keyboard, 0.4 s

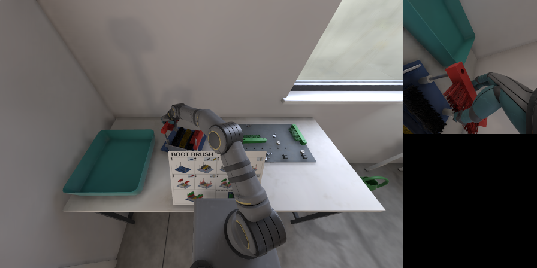R -190 597 583, 11 93 35, -95 0 30, 53, tips 13 7 105, 20 72 106, 6 72 106. Base. Head 0 50. Camera 749, 0 77 64, 100 0 0

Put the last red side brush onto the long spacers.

> f35 x15
